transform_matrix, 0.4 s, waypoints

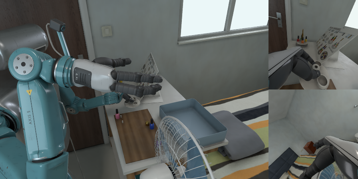R 520 -299 641, 86 48 -18, 48 -87 -6, 96, tips 15 -12 123, 21 106 124, 4 106 125. L 480 396 121, 73 27 -63, 34 -94 0, 11, tips 15 -27 124, 15 -62 126, 7 -44 65. Base. Camera 507 -663 805, 0 87 -50, 100 -3 -5
right matrix: 0.185 0.482 0.856 0.520 0.036 -0.874 0.485 -0.299 0.982 -0.059 -0.179 0.641; gripper: 0.096; thumb: 0.015 -0.012 0.123; index: 0.021 0.106 0.124; middle: 0.004 0.106 0.125
left matrix: 0.591 0.345 0.729 0.480 0.220 -0.939 0.266 0.396 0.776 0.003 -0.631 0.121; gripper: 0.011; thumb: 0.015 -0.027 0.124; index: 0.015 -0.062 0.126; middle: 0.007 -0.044 0.065
base: 0.000 0.000 0.000

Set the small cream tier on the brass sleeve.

right matrix: 0.185 0.482 0.856 0.520 0.035 -0.874 0.484 -0.299 0.982 -0.059 -0.179 0.641
left matrix: 0.589 0.356 0.726 0.455 0.224 -0.934 0.277 0.469 0.777 0.000 -0.630 0.190; gripper: 0.000; thumb: 0.016 -0.040 0.121; index: 0.017 -0.048 0.121; middle: 0.007 -0.045 0.063
